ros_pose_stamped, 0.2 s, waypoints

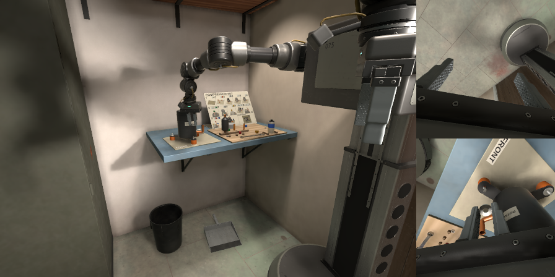R 531 -542 129, -10 -17 -98, 87 -50 0, 22. L 401 300 283, 0 0 -100, -73 -69 0, 110. Base. Camera 716 525 356, -24 -93 -28, -97 25 -3
right_pose: {position: {x: 0.5314, y: -0.5416, z: 0.1293}, orientation: {x: 0.861, y: 0.499, z: -0.085, w: 0.048}}
right_gripper: {position: 0.0215}
left_pose: {position: {x: 0.4010, y: 0.3000, z: 0.2832}, orientation: {x: 0.918, y: -0.397, z: 0.002, w: 0.002}}
left_gripper: {position: 0.1100}
base: {forward: 0.0000, left: 0.0000, turn_left: 0.000}

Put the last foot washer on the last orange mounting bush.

right_pose: {position: {x: 0.5317, y: -0.5419, z: 0.0864}, orientation: {x: 0.860, y: 0.501, z: -0.083, w: 0.048}}
right_gripper: {position: 0.0197}
left_pose: {position: {x: 0.4010, y: 0.2996, z: 0.2833}, orientation: {x: 0.918, y: -0.397, z: 0.001, w: 0.002}}
base: {forward: -0.0001, left: 0.0000, turn_left: 0.000}
